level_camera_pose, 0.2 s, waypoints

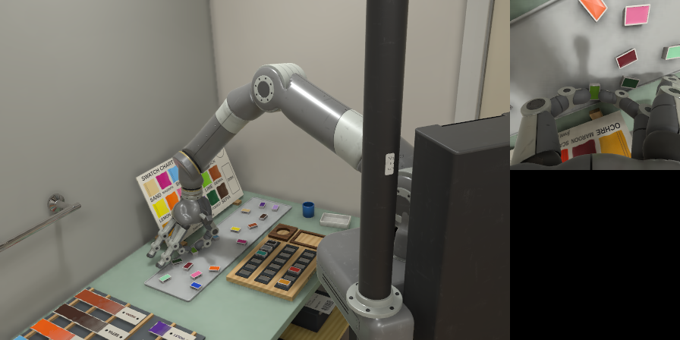R -234 828 1269, -9 99 -6, -83 -10 -54, 11, tips 0 -19 157, 30 116 165, 0 16 160, -30 118 162. Base. Camera 843, -3 41 91, 100 6 0
R442707567491599494417490446011t500500500i500500500m500500500r500500500 B500500500

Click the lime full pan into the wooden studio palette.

R442704567491599494417490446008t500501499i500501498m500498499r500493505
